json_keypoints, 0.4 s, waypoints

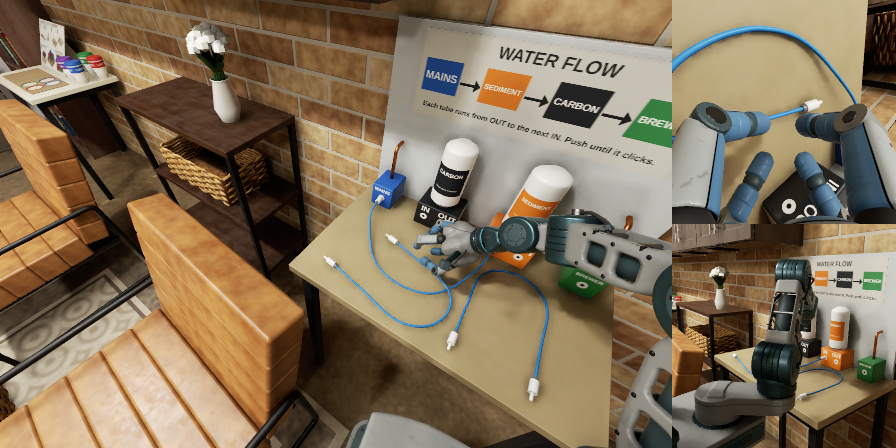R 550 205 69, 25 60 -76, 86 23 46, 41, tips 0 -31 157, 29 0 157, 0 29 157, -29 0 157. Base. Camera 11 201 657, 62 32 -72, 46 -89 0
{"arm": {"points": [520.4, 133.0, 160.7, 523.8, 198.1, 55.5, 576.2, 211.9, 83.4], "thumb": [0.0, -31.1, 157.1], "index": [28.8, 0.0, 157.0], "middle": [0.0, 28.9, 157.0], "ring": [-28.9, 0.0, 157.4]}, "base": [0.0, 0.0, 0.000]}

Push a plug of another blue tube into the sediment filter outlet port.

{"arm": {"points": [541.8, 174.2, 130.2, 541.3, 252.9, 34.5, 591.7, 268.7, 67.3], "thumb": [0.0, -30.8, 157.2], "index": [30.4, 0.0, 157.5], "middle": [0.0, 30.6, 157.5], "ring": [-30.3, 0.0, 157.9]}, "base": [-0.1, 0.0, 0.000]}
